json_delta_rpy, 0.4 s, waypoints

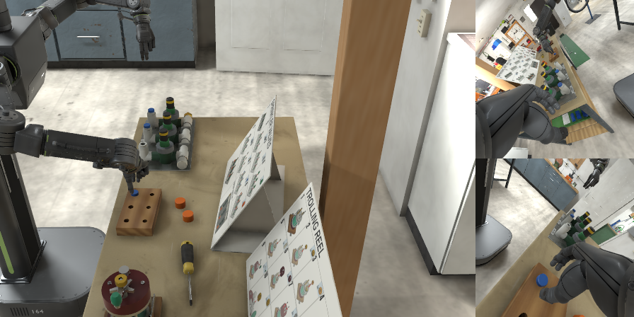R 477 -363 68, 0 0 -100, 8 100 0, 41, tips 13 12 105, 20 66 105, 5 66 105, -8 34 55, -18 33 50. L 443 280 203, 1 0 -100, -26 97 0, 31, tips 13 -17 105, 20 -61 105, 6 -61 105, -9 -34 55, -18 -32 50. Base. Camera 745 -1588 995, 3 82 -56, 100 -3 1

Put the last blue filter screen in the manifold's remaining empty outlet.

{"right": {"position": {"x": -1.7, "y": 0.8, "z": -11.5}, "grip": 0.39, "thumb": {"thumb_x": 0.0, "thumb_y": 5.0, "thumb_z": 0.0}, "index": {"index_x": 0.0, "index_y": -5.0, "index_z": 0.0}, "middle": {"middle_x": 0.0, "middle_y": -5.0, "middle_z": 0.0}, "little": {"little_x": 0.5, "little_y": 0.1, "little_z": -0.4}}, "left": {"position": {"x": 0.0, "y": -0.1, "z": 0.0}, "thumb": {"thumb_x": 0.0, "thumb_y": 0.2, "thumb_z": 0.4}, "index": {"index_x": 0.0, "index_y": 0.6, "index_z": 0.0}, "middle": {"middle_x": 0.0, "middle_y": 0.0, "middle_z": -0.3}, "ring": {"ring_x": 0.0, "ring_y": -0.1, "ring_z": -0.7}, "little": {"little_x": 0.2, "little_y": 0.0, "little_z": 0.1}}, "base": {"forward": 0.1, "left": 0.1, "turn_left": 0.0}}
